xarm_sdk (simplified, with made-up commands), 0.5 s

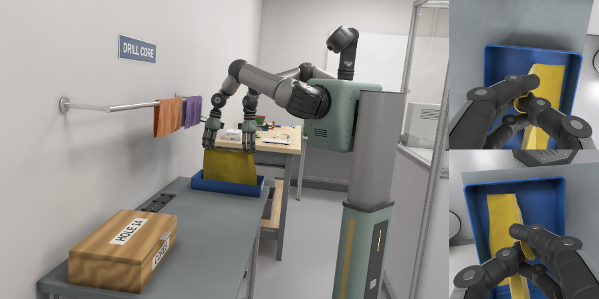R 509 39 207, -12 3 -99, -59 80 10, 0, tips 0 -4 144, 23 -6 143, 0 9 150, -23 -4 143. L 675 163 204, 4 17 -99, 60 -79 -11, 0, tips 0 3 144, 23 6 143, 0 -11 149, -23 5 143. Base. Camera -801 1431 534, 72 -67 -17, -67 -74 7
right.set_servo_cartesian([509.1, 38.7, 207.2, 174.5, -4.8, -143.1])
right.set_gripper_position(0)
right.move_thumb(0.0, -4.4, 143.7)
right.move_index(23.0, -5.7, 143.4)
right.move_middle(0.0, 9.5, 149.9)
right.move_ring(-23.0, -4.3, 143.5)
left.set_servo_cartesian([674.7, 163.0, 204.4, -173.7, -7.7, 36.6])
left.set_gripper_position(0)
left.move_thumb(0.0, 3.2, 144.2)
left.move_index(23.0, 6.4, 143.4)
left.move_middle(0.0, -11.2, 149.1)
left.move_ring(-23.0, 4.9, 143.4)
base.move(0.0, 0.0, 0.0)

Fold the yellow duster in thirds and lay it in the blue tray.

right.set_servo_cartesian([505.4, 42.4, 201.3, 174.5, -4.8, -143.1])
right.move_thumb(0.0, 5.2, 138.4)
right.move_index(23.0, -5.8, 143.3)
right.move_middle(0.0, -7.0, 143.0)
right.move_ring(-23.0, -4.4, 143.4)
left.set_servo_cartesian([670.6, 166.8, 199.0, -173.7, -7.7, 36.6])
left.set_gripper_position(3)
left.move_thumb(0.0, -7.5, 138.3)
left.move_index(23.0, 6.2, 143.5)
left.move_middle(0.0, 3.2, 143.4)
left.move_ring(-23.0, 5.1, 143.3)
base.move(-0.1, 0.0, 0.0)
